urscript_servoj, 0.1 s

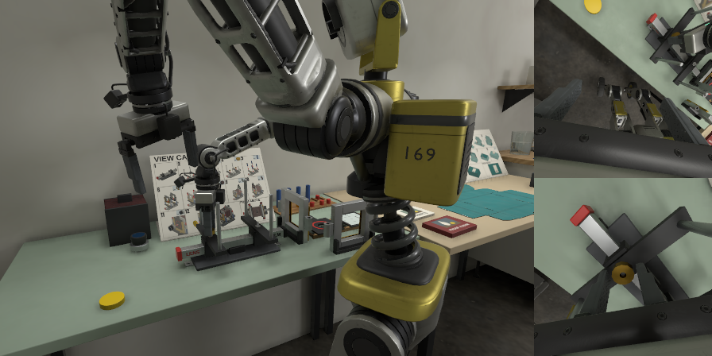R joints 87 -2 -110 68 -85 71 34, 460 57 98, 0 0 -100, 58 -81 0, 37. L joints 5 130 -1 130 -45 57 27, 322 275 321, 13 -23 -97, -1 -97 23, 110. Torso joints 466. Base. Camera -161 613 450, 58 -78 -24, -80 -60 -1
servoj([1.5260, -0.0372, -1.9164, 1.1873, -1.4844, 1.2335, 0.5964]) # right
rq_move(169) # right
servoj([0.0908, 2.2712, -0.0124, 2.2644, -0.7939, 0.9919, 0.4702]) # left
rq_move(0) # left
set_torso([0.466])
set_base([0.000, 0.000, 0.0000])

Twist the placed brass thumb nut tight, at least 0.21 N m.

servoj([1.5170, -0.0330, -1.9021, 1.1878, -1.4979, 1.2421, 0.1073]) # right
set_base([0.000, 0.000, -0.0001])
